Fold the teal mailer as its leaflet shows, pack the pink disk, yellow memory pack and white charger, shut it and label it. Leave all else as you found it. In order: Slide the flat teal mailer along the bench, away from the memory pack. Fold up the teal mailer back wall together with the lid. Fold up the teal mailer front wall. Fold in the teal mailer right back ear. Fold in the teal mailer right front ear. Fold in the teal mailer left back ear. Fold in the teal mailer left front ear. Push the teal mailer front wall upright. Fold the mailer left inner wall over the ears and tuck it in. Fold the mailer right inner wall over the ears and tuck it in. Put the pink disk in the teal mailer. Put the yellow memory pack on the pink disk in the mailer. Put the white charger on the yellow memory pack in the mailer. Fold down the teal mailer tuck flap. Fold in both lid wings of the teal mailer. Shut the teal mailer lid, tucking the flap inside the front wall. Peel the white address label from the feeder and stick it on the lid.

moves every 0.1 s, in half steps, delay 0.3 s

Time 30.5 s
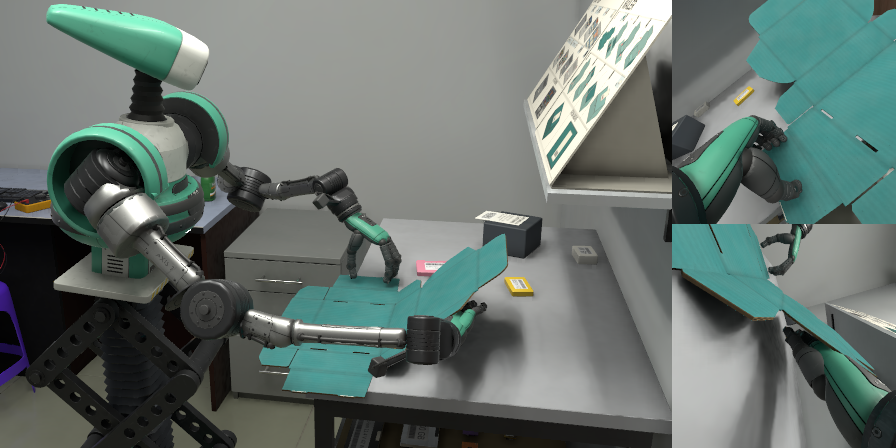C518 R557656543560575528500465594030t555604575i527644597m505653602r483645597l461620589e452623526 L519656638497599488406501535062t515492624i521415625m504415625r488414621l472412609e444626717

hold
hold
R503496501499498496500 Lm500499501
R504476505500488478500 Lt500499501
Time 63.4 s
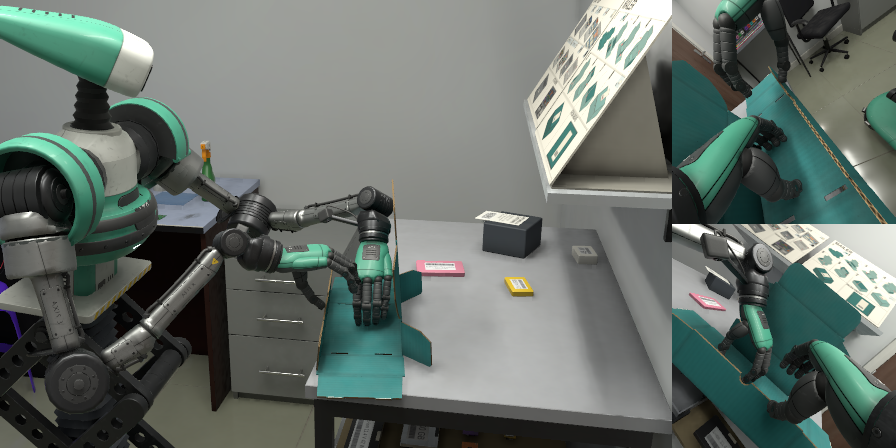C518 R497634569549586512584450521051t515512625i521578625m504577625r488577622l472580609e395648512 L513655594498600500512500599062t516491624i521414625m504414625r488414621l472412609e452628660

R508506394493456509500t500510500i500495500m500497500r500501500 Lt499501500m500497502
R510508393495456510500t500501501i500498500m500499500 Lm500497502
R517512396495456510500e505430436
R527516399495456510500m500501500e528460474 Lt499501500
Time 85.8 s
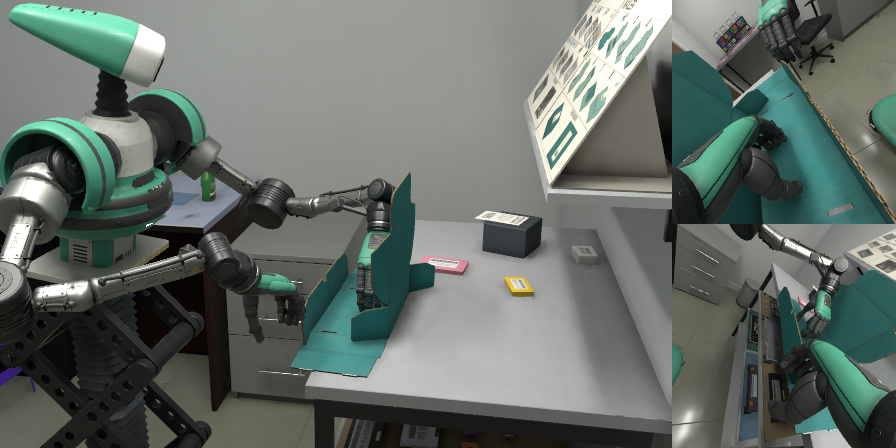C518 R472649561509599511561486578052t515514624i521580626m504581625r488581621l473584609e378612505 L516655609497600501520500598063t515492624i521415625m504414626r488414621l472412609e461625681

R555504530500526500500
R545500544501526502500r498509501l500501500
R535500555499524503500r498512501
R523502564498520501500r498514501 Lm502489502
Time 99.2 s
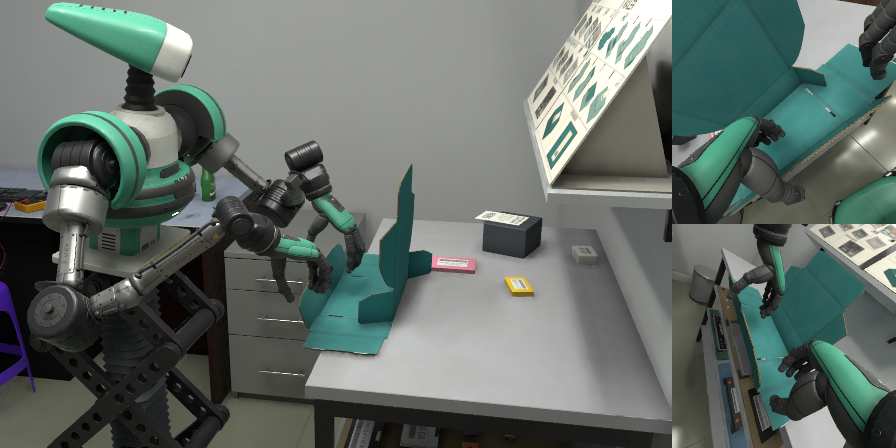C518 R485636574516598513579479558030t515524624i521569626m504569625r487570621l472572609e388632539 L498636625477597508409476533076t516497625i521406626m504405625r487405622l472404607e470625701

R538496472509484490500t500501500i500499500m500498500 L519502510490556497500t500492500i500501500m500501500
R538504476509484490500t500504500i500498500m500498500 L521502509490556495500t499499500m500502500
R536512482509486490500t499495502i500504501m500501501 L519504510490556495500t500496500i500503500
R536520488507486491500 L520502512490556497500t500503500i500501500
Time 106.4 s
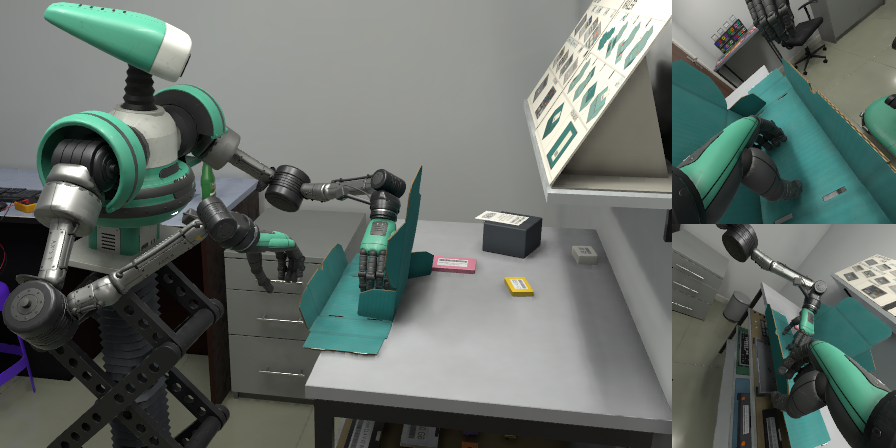C518 R468636587516597518560476576026t515526624i521567625m504568625r487568621l472570609e376630537 L518655631496600501522500597063t515492625i521414625m504415625r487414622l472412609e470623709

R503552501e486514518
R503548501
R502530499
hold
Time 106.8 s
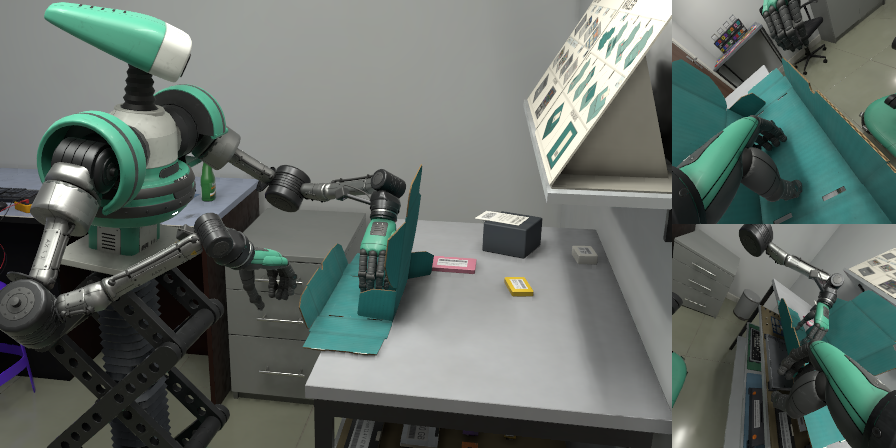C518 R465648587513598516559479578026t515526624i521567625m504568625r487568621l472570609e370632540 L518655631496600501522500597063t515492625i521414625m504414625r487414622l472412609e470623709

hold
Lm499494502
hold
hold
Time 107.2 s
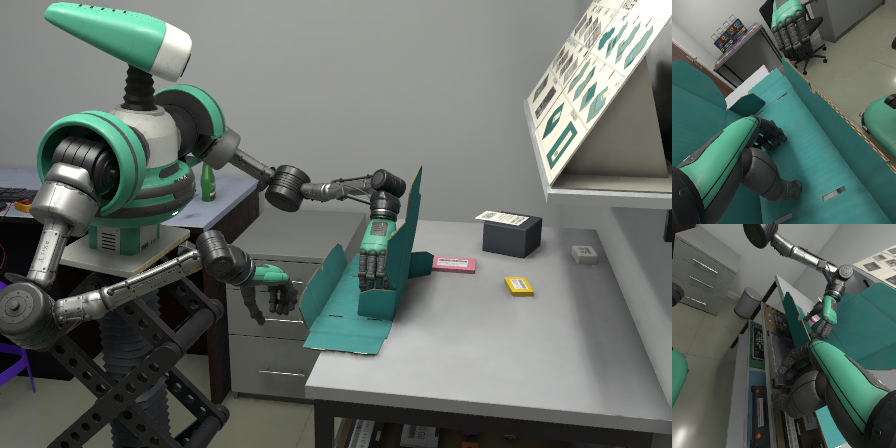C518 R465653587513598516559479578026t515526624i521567625m504568625r487568621l472570609e369632541 L518655631496600501522500597063t515492625i521414625m504414625r487414622l472412609e470623709

hold
R503498501
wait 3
R521500483504498499500
R539500468505496496500
R548502464507496495500
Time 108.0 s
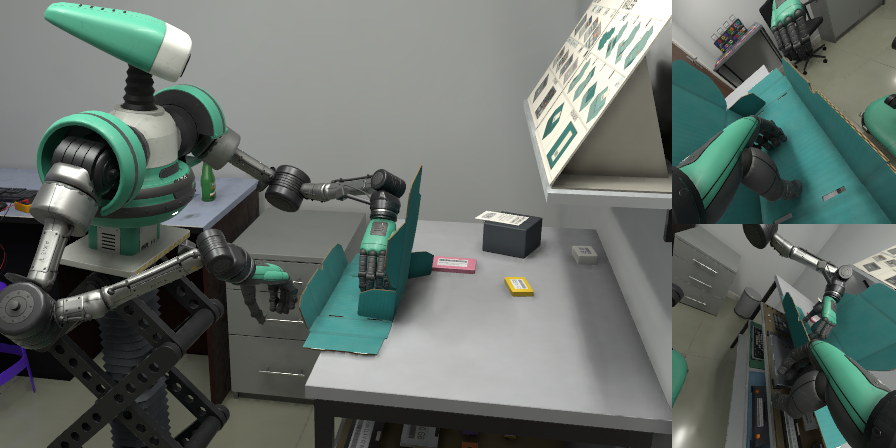C518 R465653587513598516559479578026t515526624i521567625m504568625r487568621l472570609e369632541 L518655631496600501522500597063t515492625i521414625m504414625r487414622l472412609e470623709

R550502469507498495500
R553502477507498495500
R554502485507498495500 Lm499493502
R556502495509496494500
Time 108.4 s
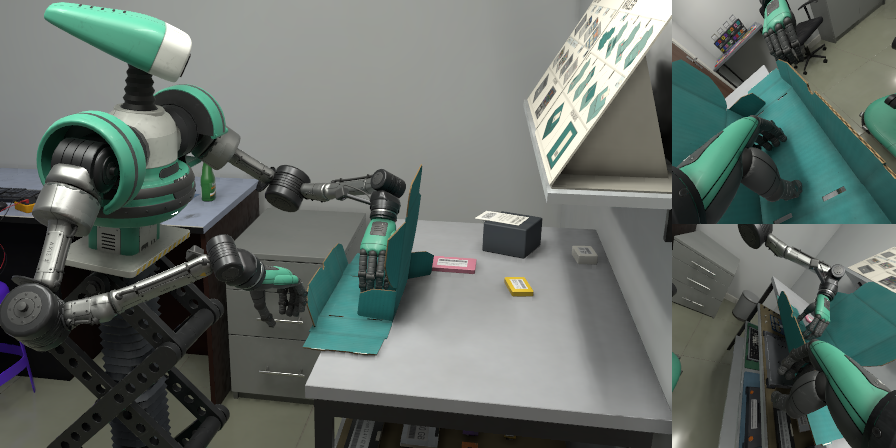C518 R472653582515597520557475579026t515526624i521567625m504568625r487568621l473570609e374633540 L518655631496600501522500597063t515492625i521414625m504415625r487414622l472412609e470623709

R557500503507496495500
R555500513503496497500r500501500
R554500522502496499500
R550500528500494500500m500500501
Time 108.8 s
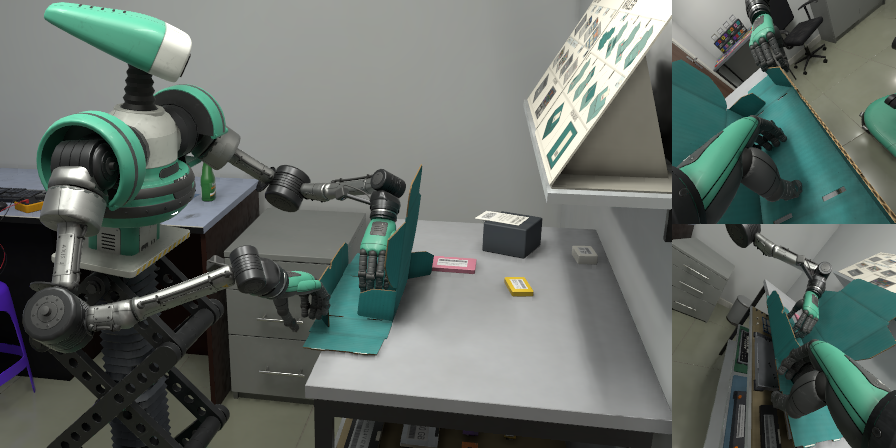C518 R484653580518595526553468578026t515526624i521567625m504568625r488567621l472570609e387635542 L518655631496600501522500597063t515492625i521414625m504414625r487414622l472412609e470623709

R544500534498492501500
R532500543498488501500
R518500551498486501500
R505500552498488501500
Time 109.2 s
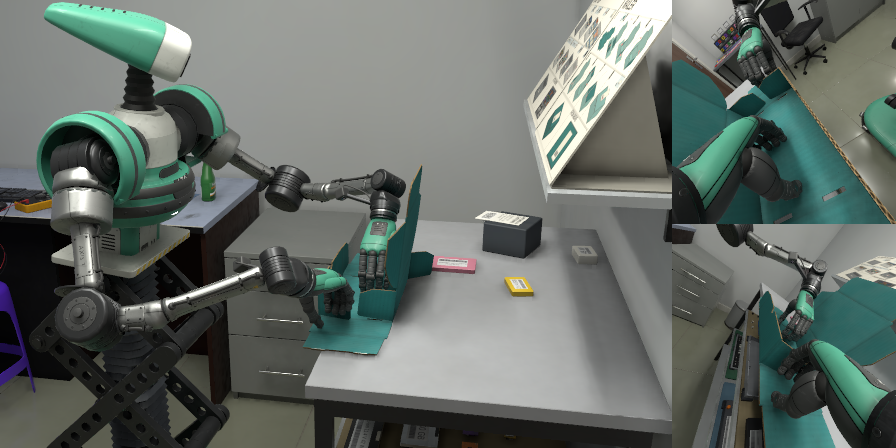C518 R495653585517594528550467580026t515526624i521567625m504567625r488568621l472570609e399636545 L518655631496600501522500597063t515492625i521414625m504415625r487414622l472412609e470623709

R496500549498488501500
R488500541498488501500
R486502531500490500500
R491502516500494500500i500501501
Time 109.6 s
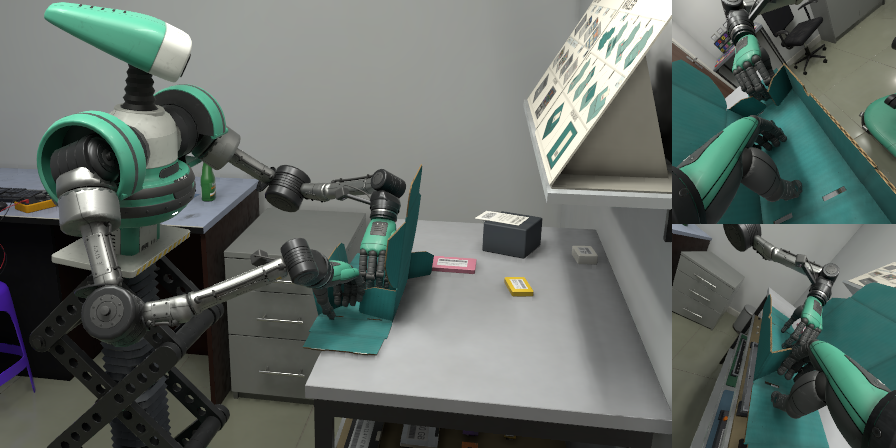C518 R498652595514595528542469585026t515526624i521567625m504567626r488568621l472570609e406636548 L518655631496600501523500597063t515492625i521414625m504414625r487414622l472412609e470623709

hold
R502500499i500502501
hold
Ri500501500
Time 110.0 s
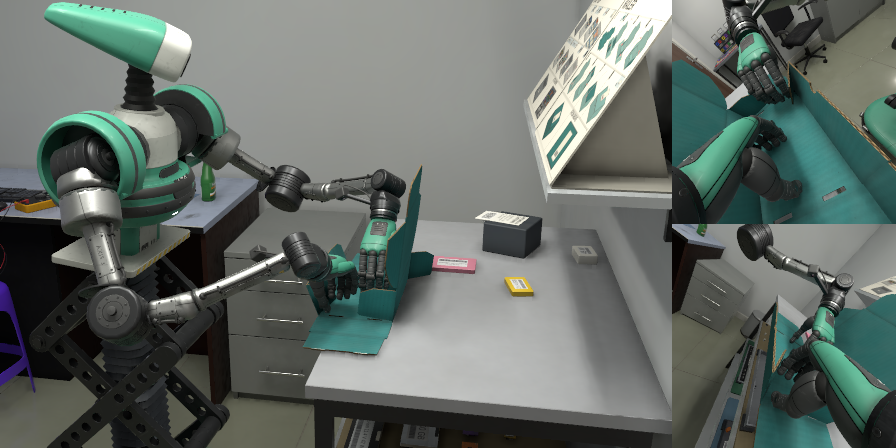C518 R496653601513595528537469588026t515526624i521567625m504567626r488568621l472570609e406637549 L518655631496600501523500597063t515492625i521414625m504414625r487414622l472412609e470623709

hold
hold
Ri500500499
Lm500493502
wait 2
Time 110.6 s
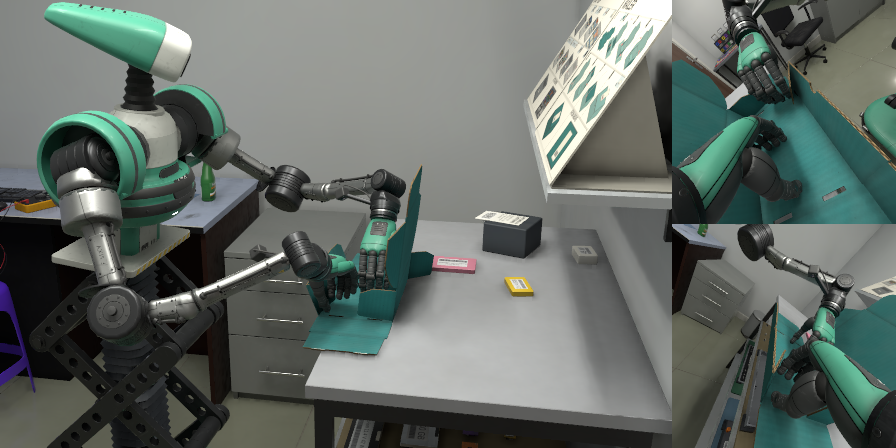C518 R496652601512595528537469588026t515526624i521568626m504567626r488568621l472570609e406637549 L518655631496600501522500597063t515492625i521414625m504414625r487414622l472412609e470623709

hold
hold
R510486481500506500500t500496500i500505500m500504499r500504500l500505500
R518468463502512499500t500490500i500512500m500510500r500510500l500510500 Lm499493502
R514446454502512499500t500485500i501519500m500515500r500515500l500515500 Lm499493501
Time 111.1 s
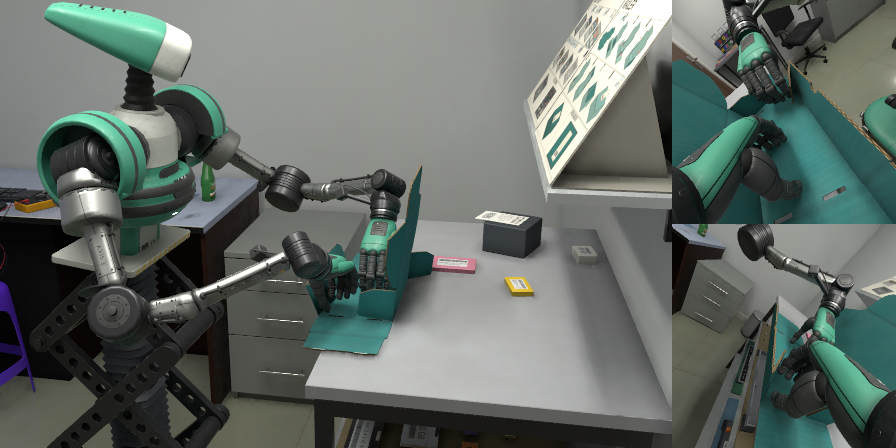C518 R496652601512595528537469588026t515526624i521568625m504567626r488568621l472570609e406637549 L518655631496600501522500597063t515492625i521414625m504414625r487414622l472412609e470623709

R509432458501508502500t500485500i500517500m500515500r500513500l500513500
R516434476497504503500i500508500r500509500 L498502501
R528446500493498505500i500501500m500504500l500503500 L494488502m499493502
R539468528486490508500l500501500 L495466509
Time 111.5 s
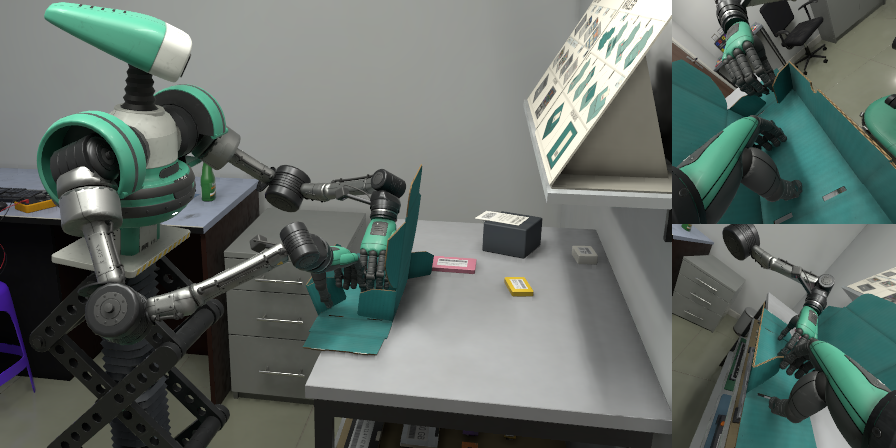C518 R498642593515595528543469584055t515513624i521585625m504581625r488582622l472585610e407633545 L518655631496600501522500597063t515492625i521414625m504414625r487414622l472412609e470623710

R545490549480482510500 L495444521m500503500
R538516554478480511500 L497432548m501506499
R528534549477480511500 L502430577m501506498
R521546543478480511500 L507434588
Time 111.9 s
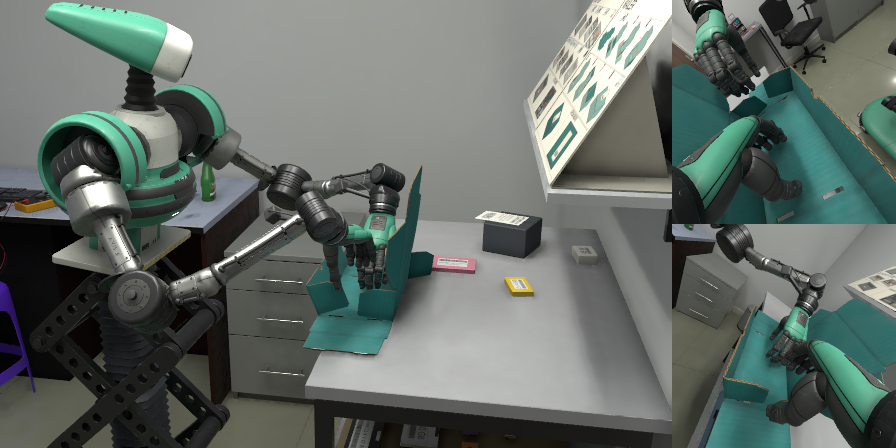C518 R506635597508598520539479590063t515508624i521586625m504585625r487586622l472588610e422626548 L517649633495600503522498597066t515492625i521414625m503408627r487414622l472412609e470621711

R519550538480482508500 L509440589498496501500
R515552526485488506500 L515460588489486500500
R511550517491492504500 L520484589480476499500
R507546508 L526506589473466498500
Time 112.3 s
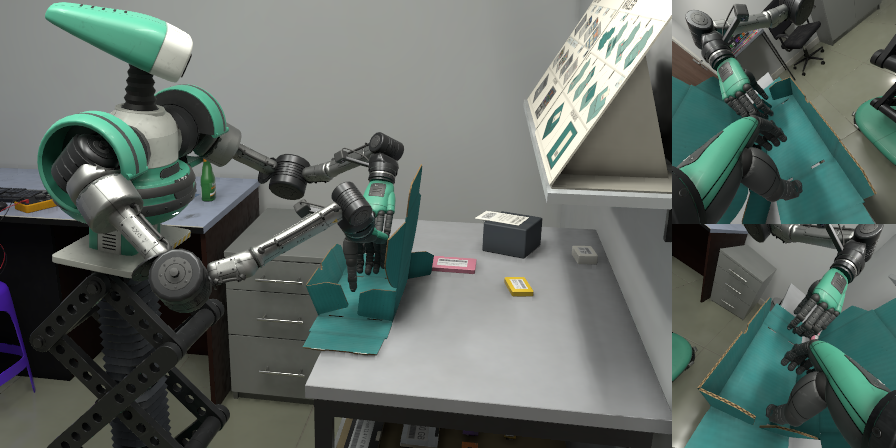C518 R511644606498600504526497597063t515508624i521586625m504585625r487586622l472588610e434622556 L518634651496600501521499598063t515492625i521414625m504414625r487414622l472412609e470617722

R505540502 L531522589468458495500
R502532499500500500500 L532530586464456495500
R499522498 L531530580466460496500
R499516498 L520520550480474497500
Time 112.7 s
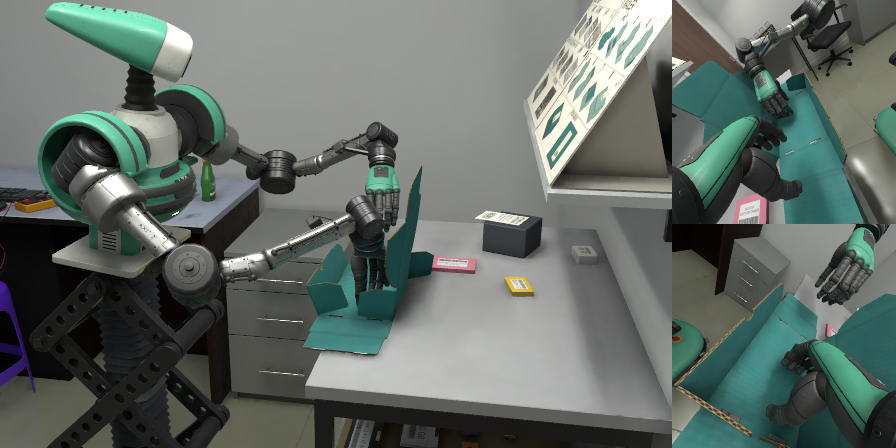C518 R512653608496600499522502598063t515508624i521586625m504585625r487586622l472588610e436622559 L523633667499599485501515599063t515492625i521414625m504414625r487414622l472412609e462618734

L508508516
Rm500502501
hold
Rm499503502
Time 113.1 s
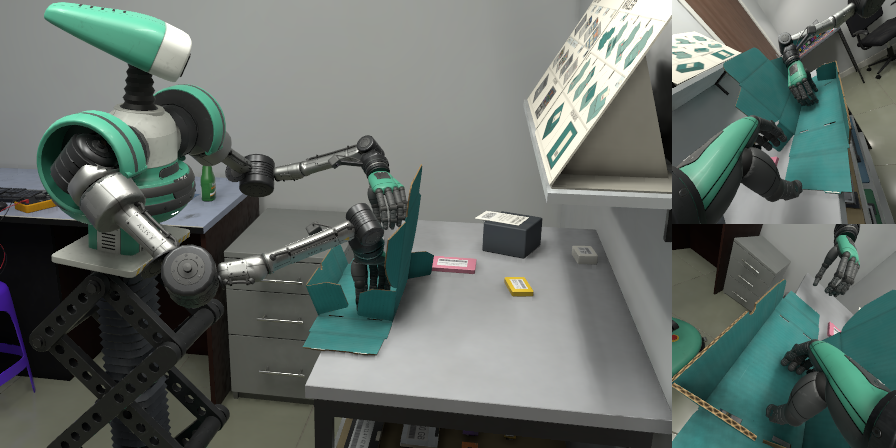C518 R513655608497600500522500598062t515508624i521586625m504584624r487586622l472588610e435623560 L528638680508594466479535591063t515492625i521414625m504414625r487414622l472412609e447623744

Ri499499501
hold
L505502496
Rm500504502
hold
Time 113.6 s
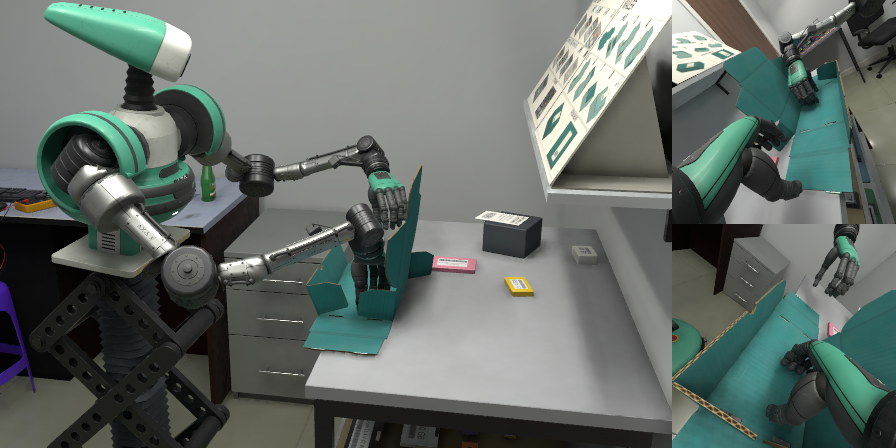C518 R513655608497600501522500598062t515508624i521586626m504584625r487586622l472588610e435623560 L528638680508594467479534592063t515492625i521414625m504414625r487414622l472412609e447623744

hold
Ri500499499m499505502 L545510484503506501500t500498500i500502500m500503500r500503500l500503500
L591518469507514502500t500492500i500508500m500508500r500508500l500509500
L612522458509516501500t500489500i500512500m500512500r500512500l500512500
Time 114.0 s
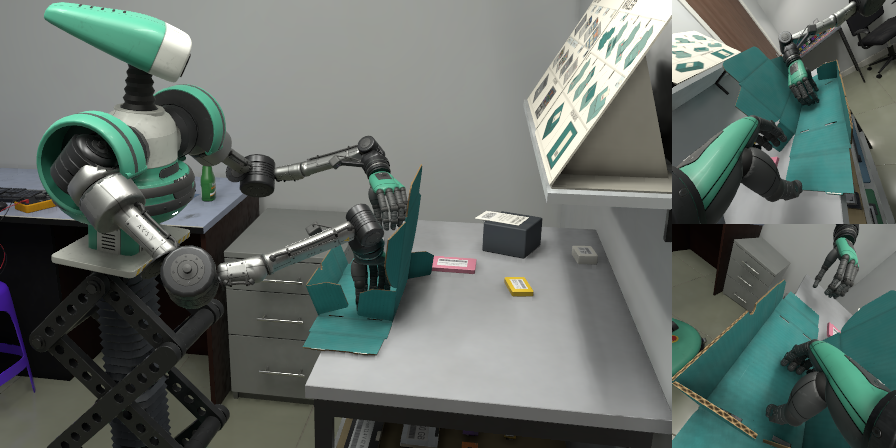C518 R513655608497600501522500598062t515508624i521586626m504584625r487586622l472588610e435623560 L529638679508594467479534592063t515492625i521414625m504414625r487414622l472412609e447623744

Ri500501500m500506502 L608522458511516500500t500489500i500512500m500512500r500512500l500512500
L587518459509514501500t500490500i500512500m500512500r500511500l500510500
L570514464506510500500t500491500i500505500m500505500r500505500l500505500
Rm499506502 L556516463506508498500t500497500i500504500m500504500r500504500l500503500
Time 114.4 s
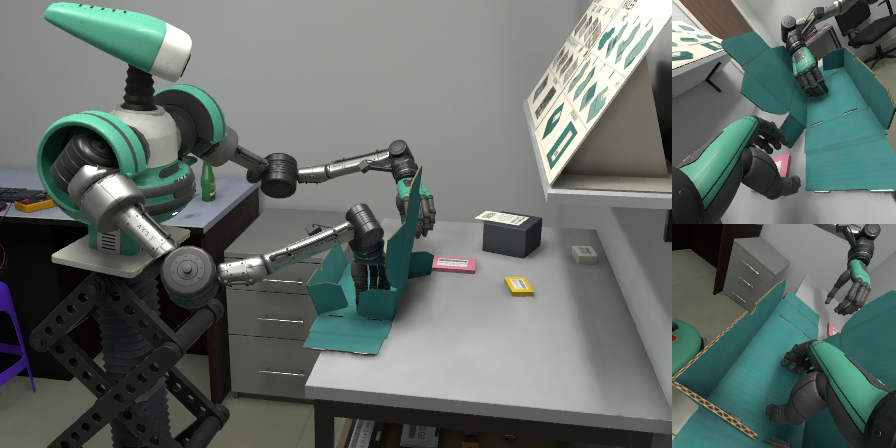C518 R513655608497600501522500598062t515508624i521585625m504584625r487586622l472588610e435623560 L549643672503596471489529595043t515483625i521425626m504425625r487425622l472424609e468617725

L536522445t500496500
Rm499507502 L513526430t500496499i500505499m500502500r500501500
L487526434502500499500t500498500i500501500l500501500
L471518449
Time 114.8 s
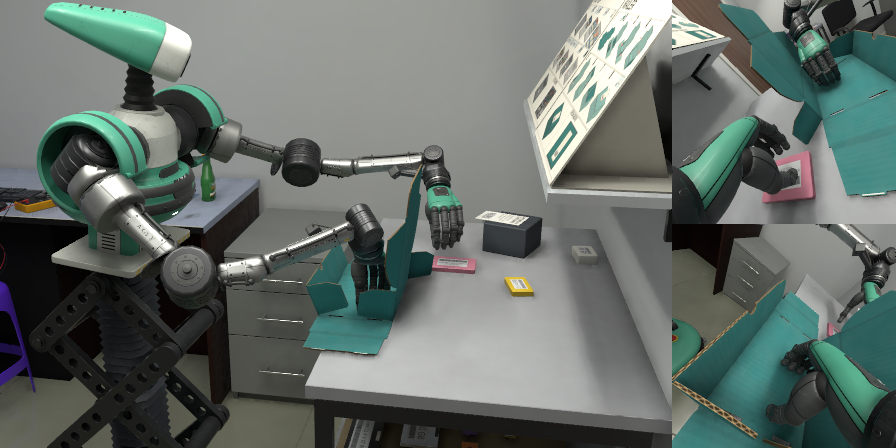C518 R513655608497600501522500598062t515508624i521585625m504584625r487586622l472588610e435623560 L559645665501597474495526596029t515476625i521431626m504431625r487431622l472429609e478607711

L479512474
L493504492
Rm499507502
hold
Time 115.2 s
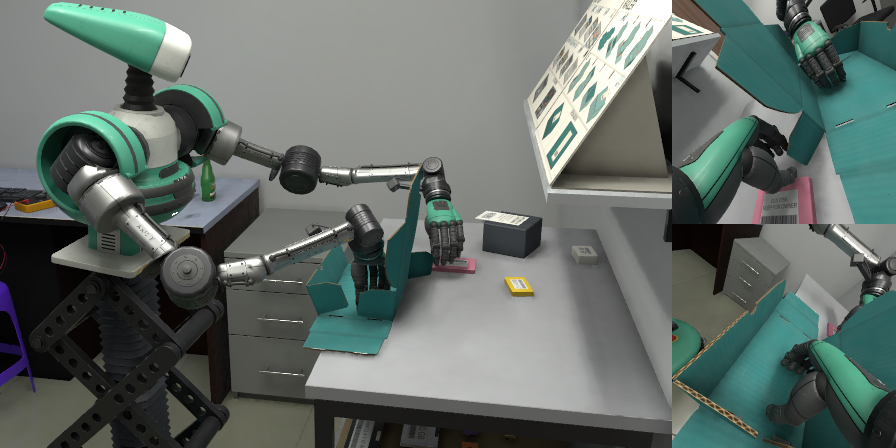C518 R513655608497600501522500598062t515508624i521585625m504585625r487586622l472588610e435623560 L556650652501597475495525597026t515474625i521433625m504433625r487432622l473430609e477611706

Rm498508502 L503502501
hold
L503502503
hold
L504502500
hold
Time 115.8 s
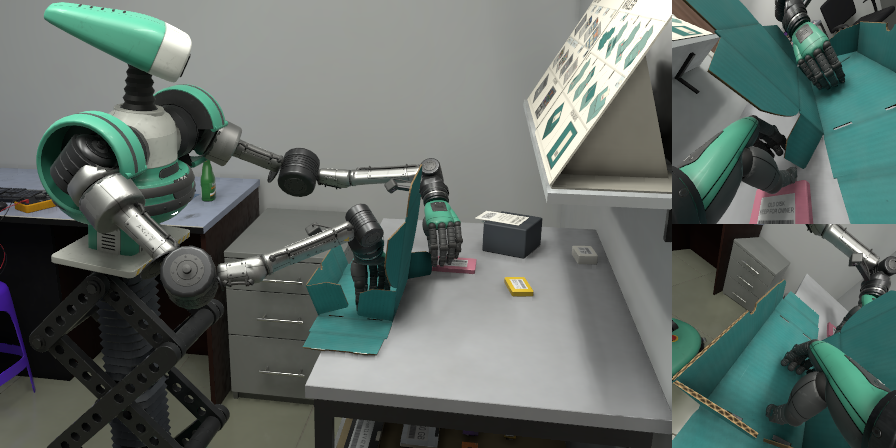C518 R513655608497600501522500598062t515508624i521585625m504585625r487586622l472588610e435623560 L555650652501597475495525597026t515474625i521433626m504433625r487432622l473430609e477612706

Rm499509502
hold
L495502510498502501500
L485504527494504500500
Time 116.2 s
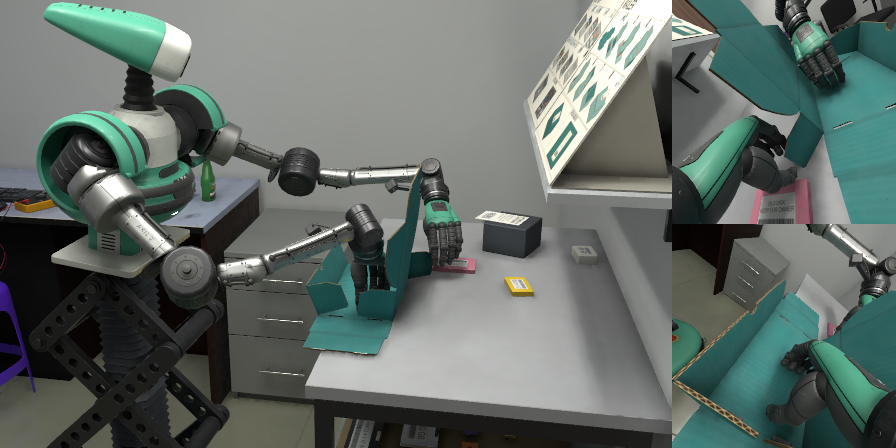C518 R513655608497600501522500598062t515508624i521585625m504585625r487586622l472588610e435623560 L556650652501597475495525597026t515474625i521433626m504433625r487432622l473430609e477611706

L475506540487508501500
R500514500m499509503 L471506541483510500500
L466506535478508500500
L462508528473506502500i501500500
L457510521475500501500e456542541
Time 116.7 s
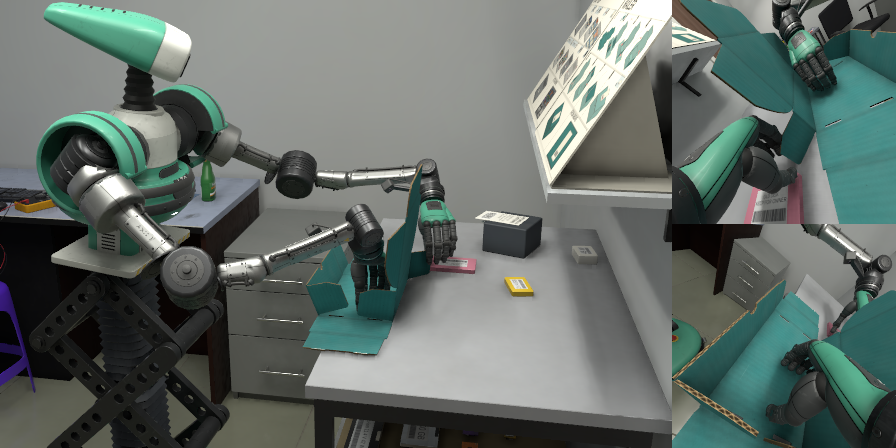C518 R513655608497600501522500598063t515508624i521585625m504585625r487586622l472588610e435623560 L552651657500595469499531595026t515474625i521433626m504433625r487432622l473430609e473616713

L453508512483492500500e444546548
L452504504490488502500e439544548
L452502493494486502500
Rm499510501 L463502489498490501500
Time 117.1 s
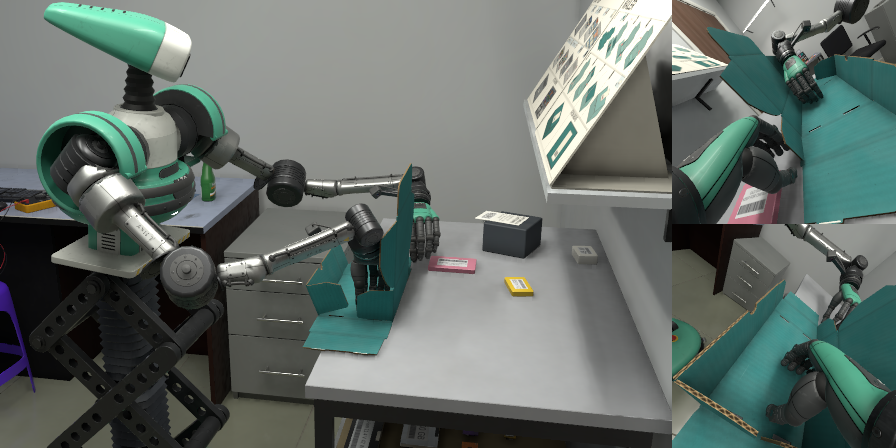C518 R513655608497600501522500598063t515508624i521585625m504585626r487586622l472588610e435623560 L543652662501588453501547588026t515474625i521432626m504433625r487432622l473430609e463625722

L484500493
Li500501499
hold
hold
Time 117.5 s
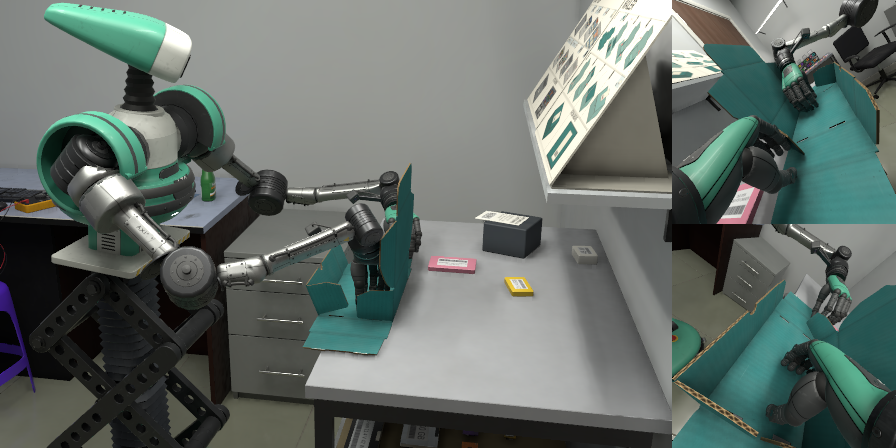C518 R513655608497600501522500598063t515508624i521585625m504585626r487586622l472588610e435623559 L534652661505587450493550586026t515474625i521433626m504433625r487432622l473430609e454631728

Rm498509502 L484502487501480502500i500499500
L467502472501462502500
L460500464500458500500i500498501
L463498461498458501500
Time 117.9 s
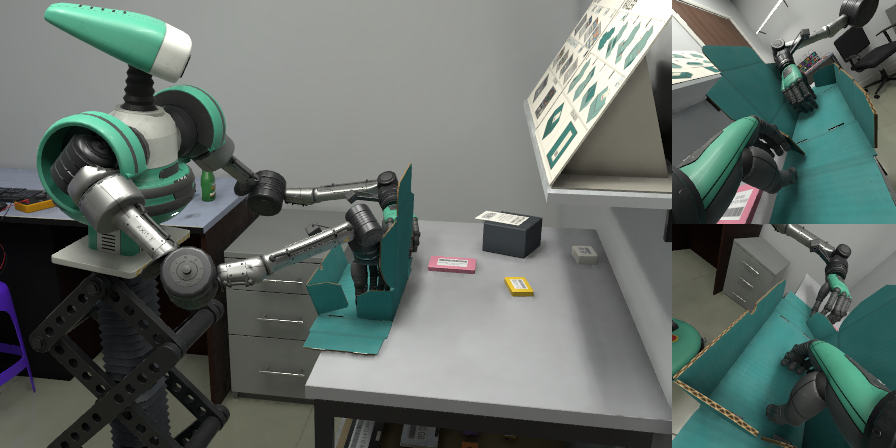C518 R513655608497600501522500598063t515508624i521585625m504586625r487586622l472588610e435623559 L534652661504587450493550586025t515474625i521434625m504433625r487432622l473430609e454631728

L470498456498458501500
L475500452500460500500
L482500449501464502500
Rm499510502 L489498451501464502500
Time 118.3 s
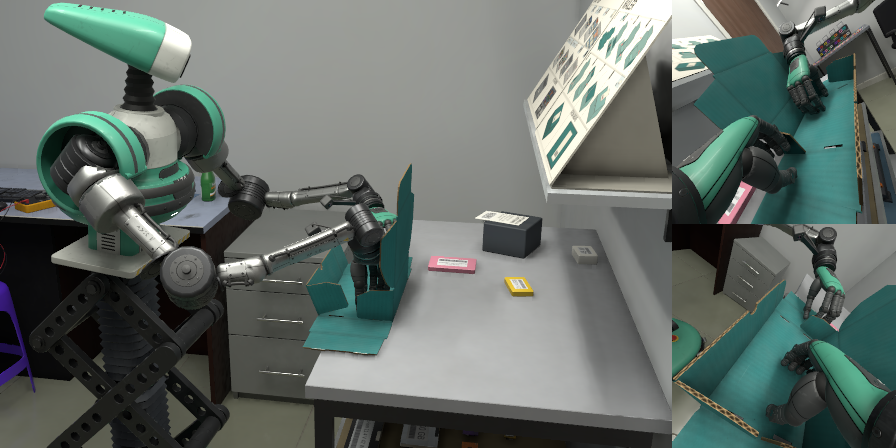C518 R512655608497600501522500598063t515508624i521585625m504585625r487586622l472588610e435623559 L526652653520587455464549580026t515474625i521433625m504433625r487432622l473430609e438637735

L498498458500468500500
L505500464500470500500
L509502468501474502500m500498501
L509500473503476501500
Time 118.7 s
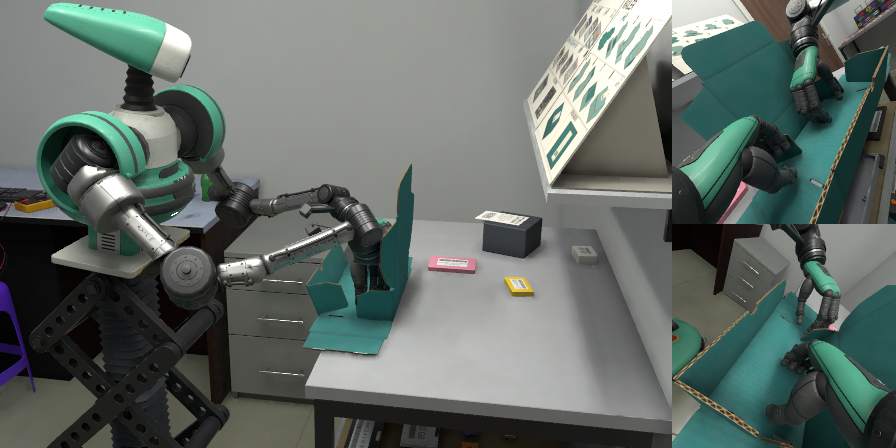C518 R512655608497600501522500598063t515508624i521585625m504585625r487586622l472588610e435623559 L523652644529588462446548569026t515474625i521432625m504434625r487432622l473430609e433641731

Rm500510502 L506502483503486501500
L504502494
Lm499499500
Rm499509502 L503502503500500500500
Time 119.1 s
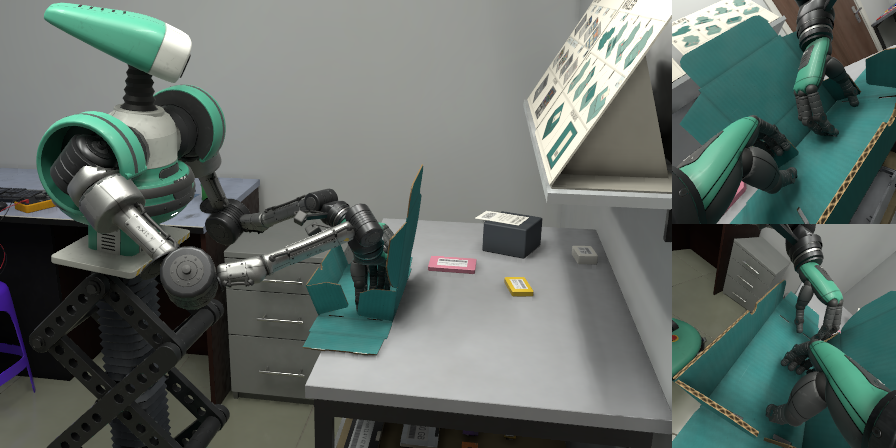C518 R513655608497600501522500598063t515508624i521585625m504586625r487586622l472588610e435623559 L524651637536588470432547556026t515474625i521432625m504433626r487432622l473430609e429649716

L503502501
hold
hold
hold
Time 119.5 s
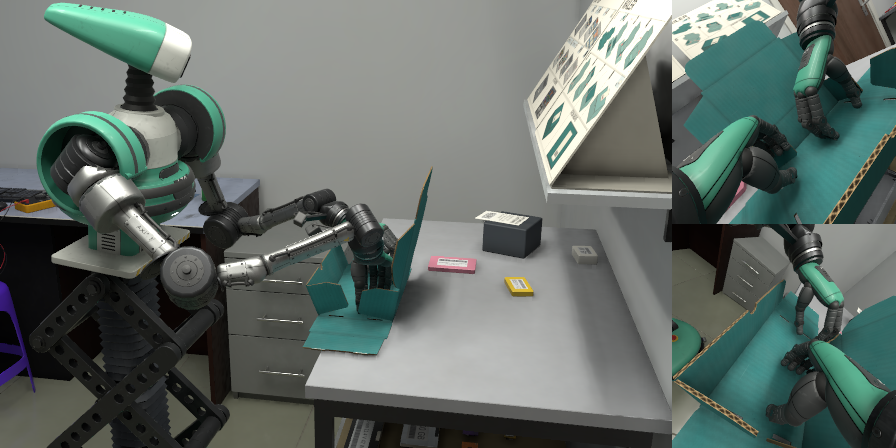C518 R513655608497600501522500598063t515508624i521585625m504586625r487586622l472588610e435623559 L524651636537588470432547556027t515474625i521432625m504432626r487432622l473430609e429649715

Lm501499500
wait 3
Lm500500499
L500494511500508500500
L496480529500524500500
L492460546500534500500
L491440553497534499500m500500501
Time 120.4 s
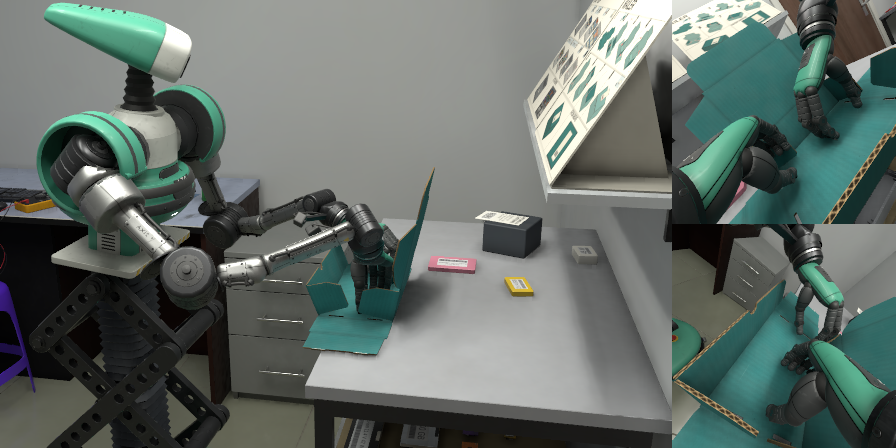C518 R513655608497600501522500598063t515508624i521585625m504586625r487586622l472588610e435623559 L524651637536588470432547556027t515474625i521432625m504432625r487432622l473430609e429648717

L483436554500532500500
L469446553505530502500e510452565
L449464550511530506500e492458557
Rm499509501 L427486550516528509500
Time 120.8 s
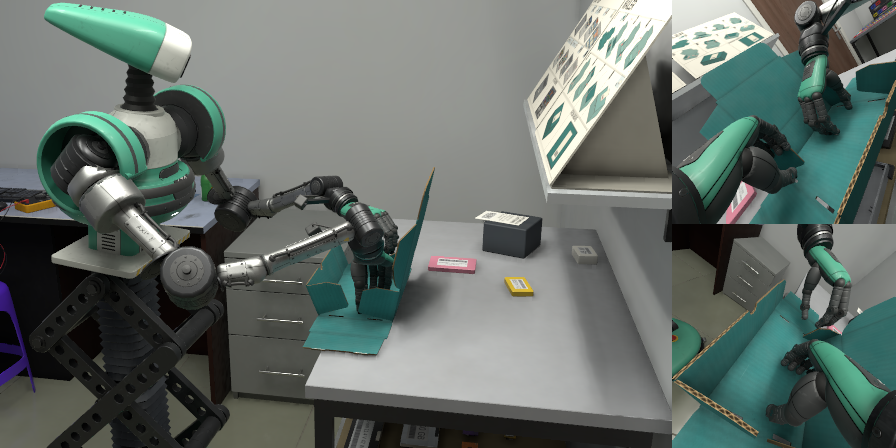C518 R513655608497600501522500598063t515508624i521585625m504585625r487586622l472588610e435623559 L522641646530587462447549569027t515474625i521432625m504432625r487432622l473430609e436637736

L417500550521528509500
L413506551521528511500
L412506550521528511500
L412506550521528511500
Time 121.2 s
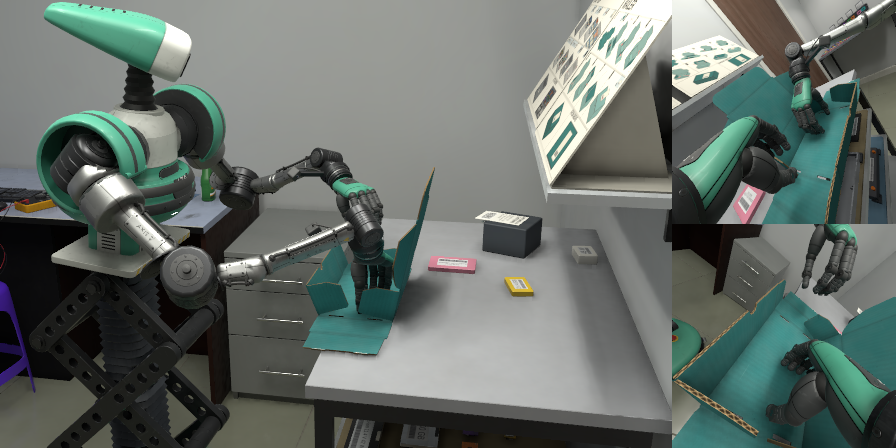C518 R513655608497600501522500598063t515508624i521585625m504586625r487586622l472588610e435623560 L508634658519592465461540583026t515474625i521432625m504433625r487432622l473430609e432628748

L428516541518524508500
L456532526513514506500
Rm499509502 L480544510506508504500
L496552501
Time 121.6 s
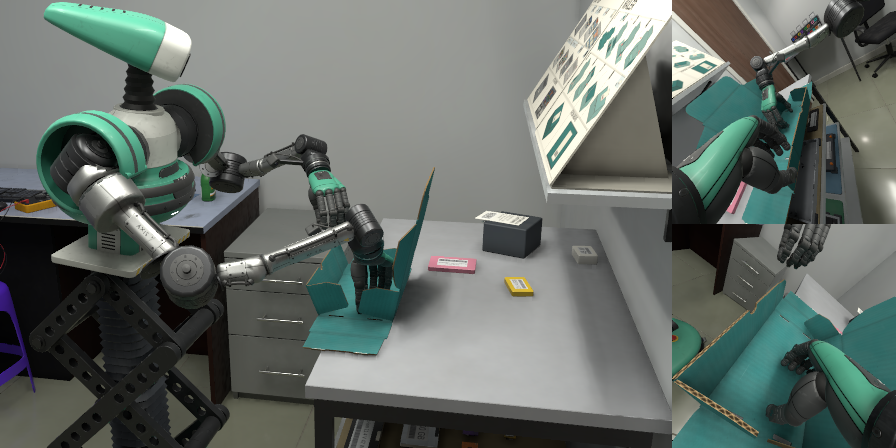C518 R513655608497600501522500598063t515508624i521585625m504586625r487586622l472588610e435623560 L489635669507597476477525594026t515474625i521432625m504433625r487432622l473430609e423622756

L502556499
L502556499
L502544499
Rm499508503 L502522499
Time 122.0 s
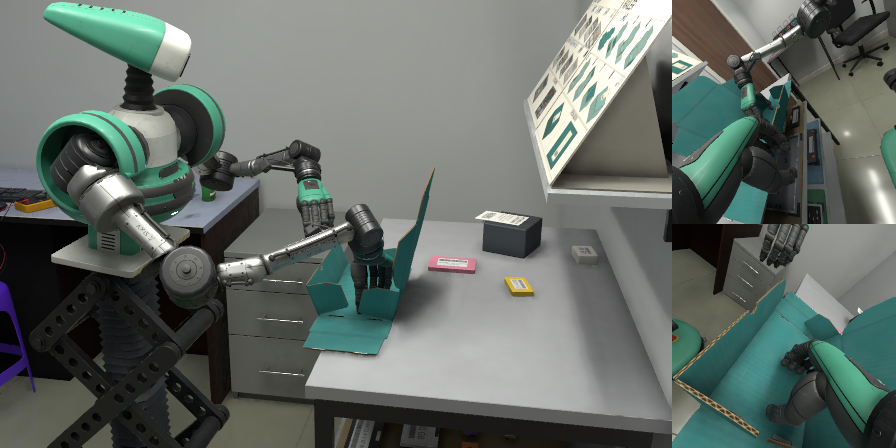C518 R513655608497600501522500598063t515508624i521585625m504586625r487586622l472588610e435623560 L485645671504598479481521596026t515474625i521432625m504433625r487432622l473430609e418623755

hold
hold
hold
hold
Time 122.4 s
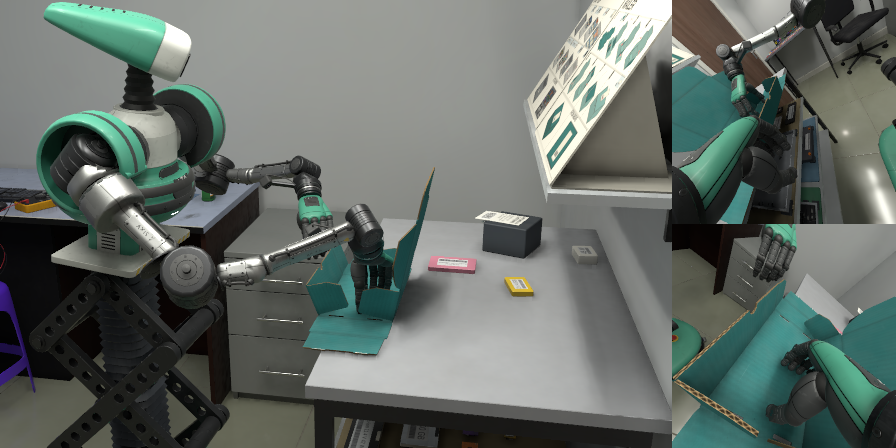C518 R513655608497600501522500598063t515508624i521585625m504586625r487586622l472588610e435623560 L485652671504598479481521596026t515474625i521432625m504433625r487432622l473430609e417625755

hold
L504498499
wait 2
Rm499509501
hold
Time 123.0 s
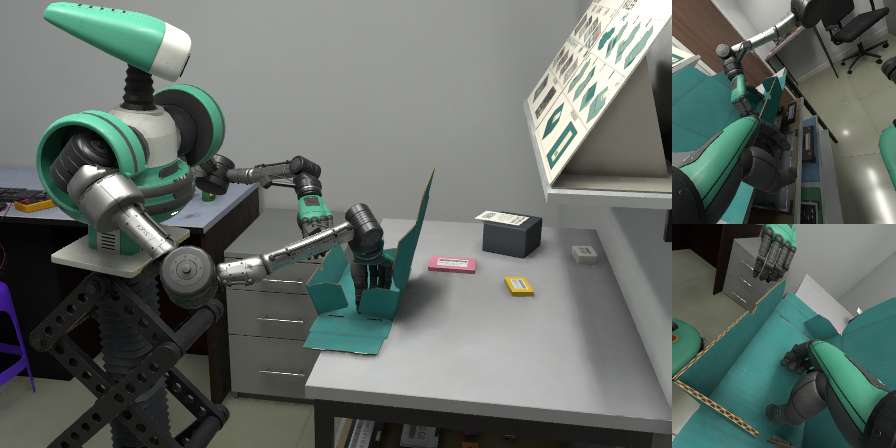C518 R513655608497600501522500598063t515508624i521585625m504585626r487586622l472588610e435623560 L485652670504598480481521596026t515474625i521432625m504433625r487432622l473430609e417624755

L507502502
L526502507497500499500
L546502512493502498500
L556502510491502499500
L560502504491502499500
L559502496491504499500
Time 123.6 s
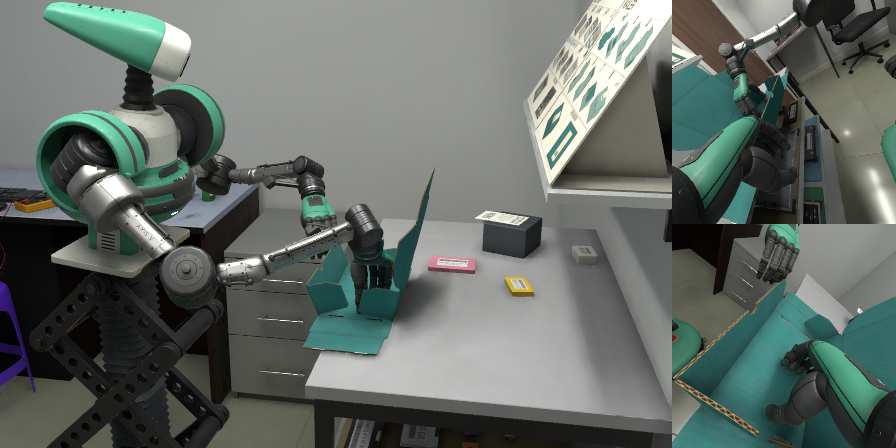C518 R513655608497600501522500598063t515508624i521585625m504586625r487586622l472588610e435623560 L490652672505597477482523596026t515474625i521432625m504433625r487432622l473430609e419625754

L558502488491504499500
L552502480493504498500
L548500470493502498500
Rm499509502 L544500463496502500500
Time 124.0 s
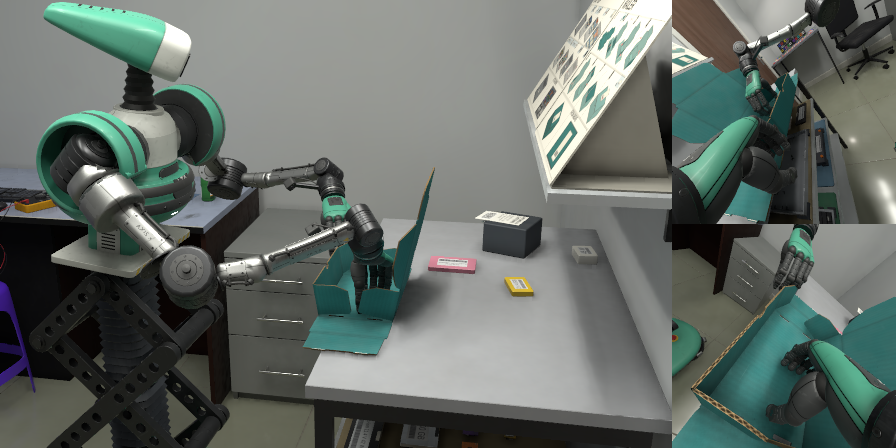C518 R513655608497600501522500598063t515508624i521585625m504586625r487586622l472588610e435623560 L502652671504595470485530594026t515474625i521432625m504433625r488432622l473430609e428628750

L539500457497504499500
L531500453500506500500
L523500450502510499500
L507500448502512499500
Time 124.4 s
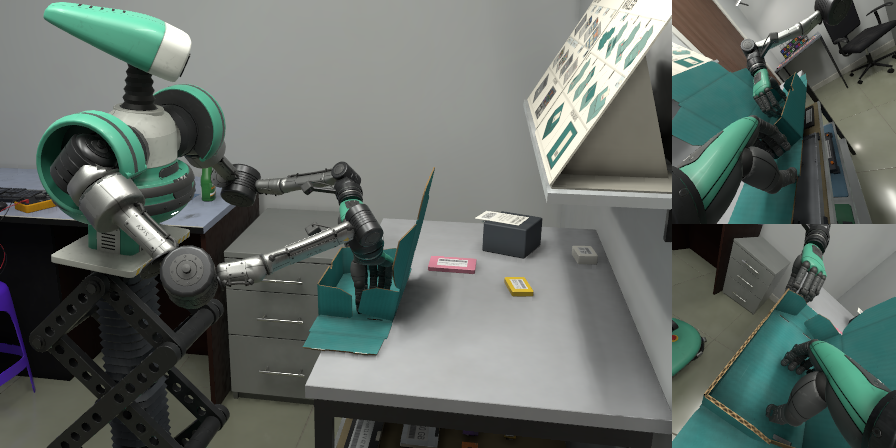C518 R513655608497600501522500598063t515508624i521585625m504586625r487586622l472588610e435623560 L511652663504594467488533593026t515474625i521432625m504433625r488432622l473430609e438631742

L493500449502512499500
L480500454502512499500
L473500459502514499500
L472502468501512502500
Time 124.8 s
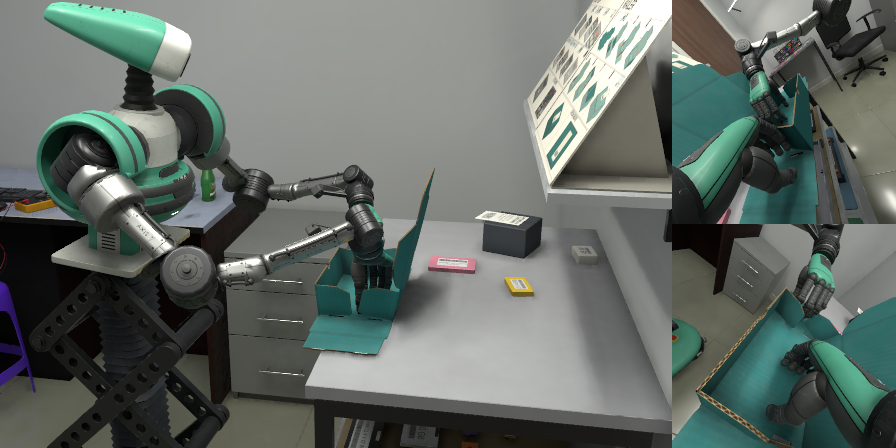C518 R513655608497600501522500598063t515508624i521585625m504586625r487586622l472588610e435623560 L513652653502595468495532595026t515474625i521433625m504433625r488432622l473430609e445632736

L474500478501508502500
L485500489500504500500
L495502498500502500500
hold
